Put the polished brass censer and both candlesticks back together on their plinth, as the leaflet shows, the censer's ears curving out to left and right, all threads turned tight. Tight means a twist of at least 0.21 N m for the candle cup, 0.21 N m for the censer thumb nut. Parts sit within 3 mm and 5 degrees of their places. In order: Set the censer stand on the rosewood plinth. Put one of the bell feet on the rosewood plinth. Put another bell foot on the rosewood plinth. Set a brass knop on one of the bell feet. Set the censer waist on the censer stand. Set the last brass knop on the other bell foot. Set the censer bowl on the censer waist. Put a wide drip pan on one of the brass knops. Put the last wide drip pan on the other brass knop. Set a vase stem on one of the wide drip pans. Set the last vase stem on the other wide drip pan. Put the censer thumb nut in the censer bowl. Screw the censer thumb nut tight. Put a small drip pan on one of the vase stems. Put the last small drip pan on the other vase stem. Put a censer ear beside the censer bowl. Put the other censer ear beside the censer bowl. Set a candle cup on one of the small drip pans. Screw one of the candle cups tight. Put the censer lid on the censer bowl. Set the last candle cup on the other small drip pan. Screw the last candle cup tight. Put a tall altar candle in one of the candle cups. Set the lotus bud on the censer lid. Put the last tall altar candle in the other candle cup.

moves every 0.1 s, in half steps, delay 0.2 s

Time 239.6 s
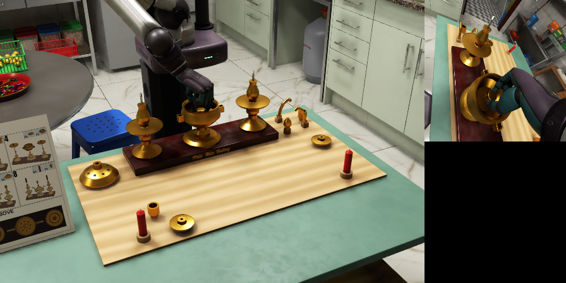C530 R488667586500600500597500475013t515525625i516561626m507545562r490543556l478542551e403566636

R502498502
hold
hold
hold
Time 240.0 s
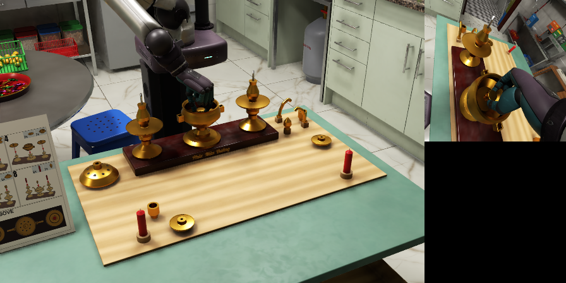C530 R488667586500600500597500475013t515525625i516561626m507545562r490543556l478542551e403566636

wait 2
R500500502500524500500
R500500502500546500500
R502500502500562502500
R502500502500566500500
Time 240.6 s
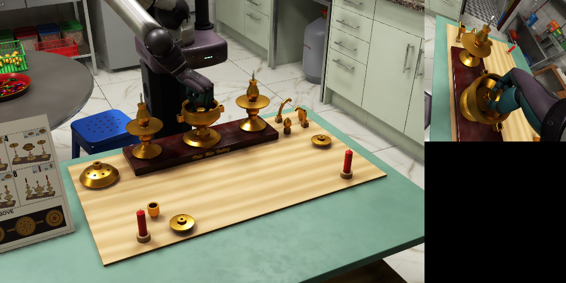C530 R488667586500600500595500468013t515525625i516561626m507545562r490543556l478542551e407561638

R502500502500568500500
R500500502500568500500t505523493i503480493
R500500502500568502500
R500500502500568502500
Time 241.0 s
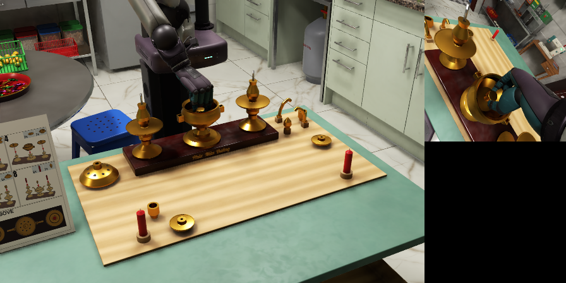C530 R488667586500600500574500433013t513525625i516561626m507545562r490543556l478542551e428545640

R500498502500568500500t507523493e645456517
R500498502498568500500e625472518
R500498502498568502500
R499496504500566502500
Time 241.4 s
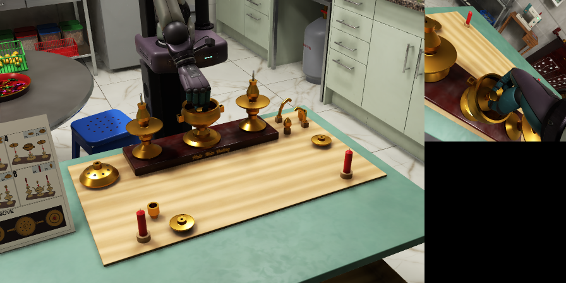C530 R488667586501600500541500409013t513525625i515561626m507545562r490543556l478542551e453536643

R502496502500566502500e590492520
R502496502500564500500
R502496502502546500500
R502496502502524500500
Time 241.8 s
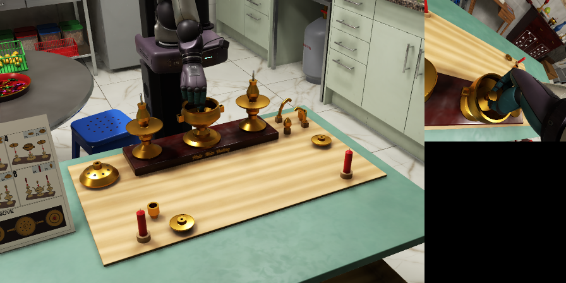C530 R487666586501600499500499400013t514525625i515561626m507545562r490543556l478542551e469534646

hold
hold
R504498503
hold
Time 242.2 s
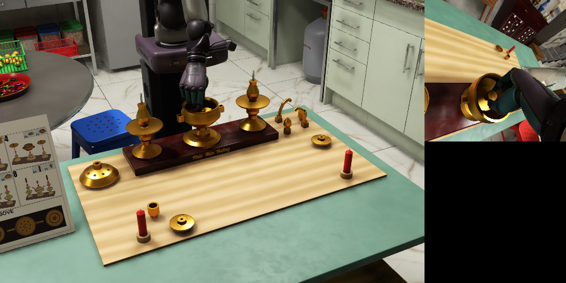C530 R487666586500600500485500401013t515526625i515562626m507545562r490543556l478542551e472534647

hold
Rt501515497i502485496
Rt500502499i500498499m500500502r500500501l500500501
Rt500495500i500505500r500499502l500499502
Rt497496500i504504500m500500503r500499503
Rt491499500i509501500m500500503l501499502
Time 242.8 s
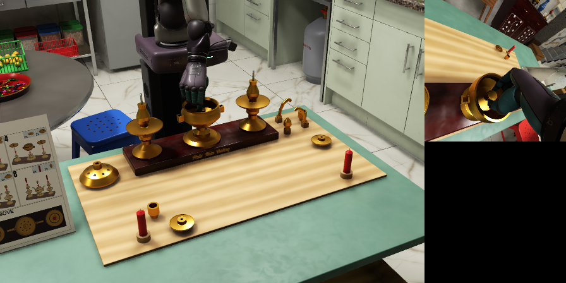C530 R487666586500600500485500401015t514525624i515564627m507545564r490543557l478542551e472534647

R500500502500500500500t486504500i514496500r500500502l501500502
Rt486507500i513492500
Rt493509500i507491499m500500501r500500502
Rt502512500i498488498m500500501l500500501
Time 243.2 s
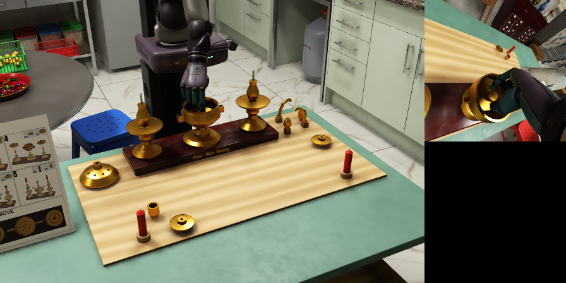C530 R488666586500600500485500401013t501525625i529563627m507545566r490542559l478541554e472534647

Rt510515499i492485496m500500502
Rt512514498i492485495
R498498500t514509499i494489496
Ri494490496
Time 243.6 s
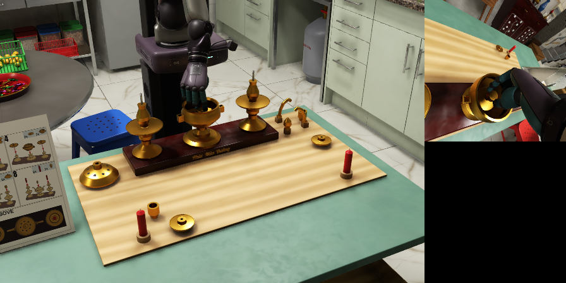C530 R488666587500600500485500401003t500532625i528555626m507545568r490542561l478541555e472534647

Rt514510498i493490495r500500501
Rt514511498i492489495
Rt514513496l500500501
Rt514514496i494487495
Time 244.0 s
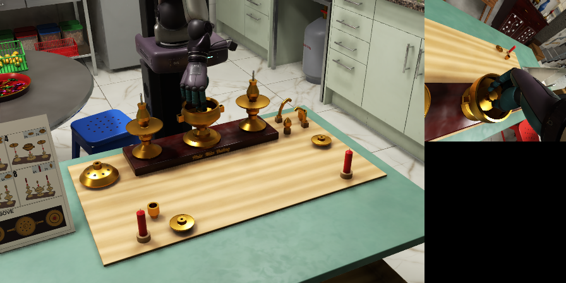C530 R488666586500600500485500401008t504528625i526558627m507545568r490542561l478541555e472534647

Ri495486494
Rt511517495
hold
Rt501498499i498502499
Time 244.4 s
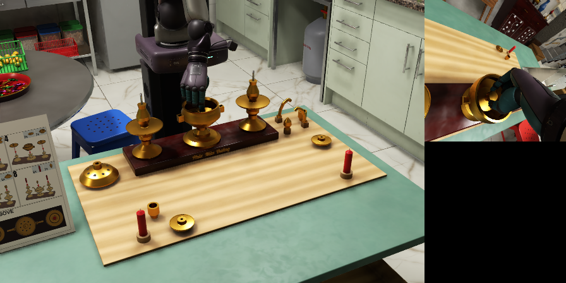C530 R488666586500600500485500401013t514526625i517562627m507545568r490542562l478541556e472534647

Rt499495500i499505500
Rt496495500i501504500
Rt492498500i507501500
Rt486503500i512497500
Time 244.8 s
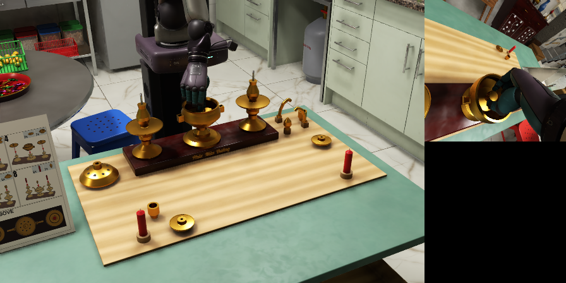C530 R488666586500600500485500401018t515522625i516566626m507545569r490542562l478541556e472534647

Rt485507500i514493500
Rt490509500i510492500
Rt499510500i502490499m500499501
Rt508513499i494487497
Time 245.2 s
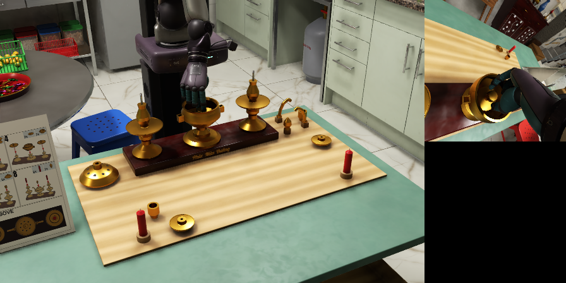C530 R488666586500600500485500401011t499527625i531560627m507545569r490542562l478541556e472534647

Rt512515498i491484495
Rt514510499i493489496
hold
Rt514510498i493490495
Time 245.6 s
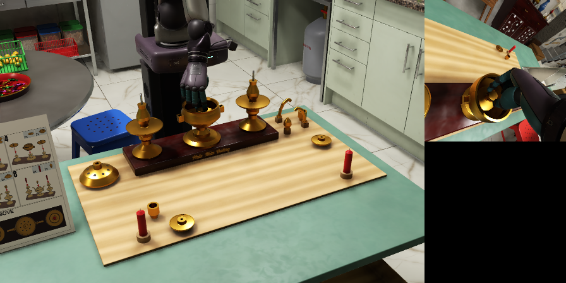C530 R488666587500600500485500401003t501531625i529555626m507544570r490542562l478541556e472534647

Ri493489495
Rt514512497i493489495
Rt513514496i493488494
Rt513515496
